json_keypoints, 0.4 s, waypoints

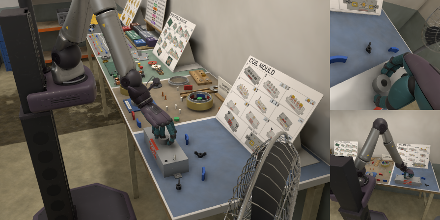R 335 -376 73, 4 1 -100, 54 -84 1, 47, tips 15 16 124, 23 78 126, 6 78 126, -10 41 62, -22 40 56. Base. Camera 46 -1335 706, 26 85 -46, 95 -32 -4
{"arm": {"points": [331.0, -376.6, 192.9, 317.0, -347.5, 72.6, 353.5, -404.1, 73.5], "thumb": [14.8, 15.7, 124.5], "index": [23.2, 78.0, 125.7], "middle": [6.0, 78.2, 125.6], "ring": [-9.6, 40.9, 62.2], "little": [-21.6, 39.6, 56.3]}, "base": [0.0, 0.0, 0.000]}

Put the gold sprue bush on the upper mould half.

{"arm": {"points": [347.9, -351.7, 219.8, 332.4, -323.1, 99.4, 371.5, -378.1, 100.3], "thumb": [14.6, 16.0, 124.5], "index": [23.2, 77.8, 125.7], "middle": [6.0, 78.1, 125.6], "ring": [-9.7, 41.0, 64.8], "little": [-21.6, 39.6, 59.4]}}
